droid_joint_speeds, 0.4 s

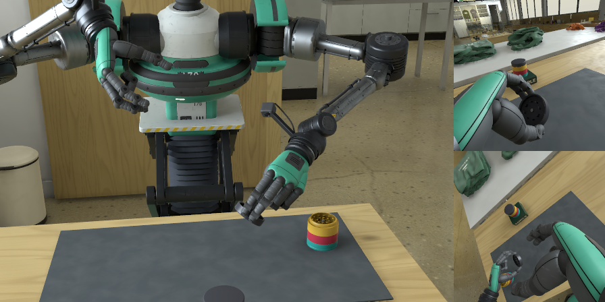R joints 91 54 -55 117 -101 75 -53, 530 -72 332, 18 87 -45, 70 -44 -56, 79, tips 15 0 125, 24 94 126, 6 94 125, -10 41 66, -21 39 60. L joints 92 60 -100 106 49 -13 72, 588 98 103, 16 -60 -78, -93 17 -32, 53, tips 15 -12 124, 24 -79 125, 6 -80 125, -10 -42 56, -22 -41 51. Torso joints 202. Camera 1527 -17 590, -93 7 -36, 8 100 -1

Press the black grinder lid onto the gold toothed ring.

[-0.38, -0.31, -0.11, -0.38, 0.17, -0.42, -0.36, 0.17, 0.000, 0.000, 0.000, 0.000, 0.000, 0.000, 0.000, 0.000, 0.000, 0.000, 0.000, 0.000, 0.000, 0.000, 0.000, -0.81, 0.30, 0.72, 0.07, -0.15, 0.67, 0.19, 0.61, 0.000, 0.000, 0.000, 0.000, 0.000, 0.000, 0.000, 0.000, 0.000, -0.001, -0.003, -0.002, 0.000, 0.000, 0.000, 0.000]
